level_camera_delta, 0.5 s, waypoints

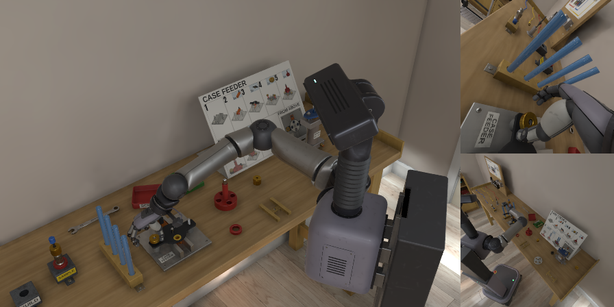R -267 1022 960, 1 100 0, -99 1 -15, 56, tips 11 1 104, 20 69 105, 6 70 105, -8 34 56. Base. Camera 1079, -2 60 80, 100 3 0

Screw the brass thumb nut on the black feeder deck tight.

R478500500500501501485t503516500i500500500m500500500r500500500 B500500500
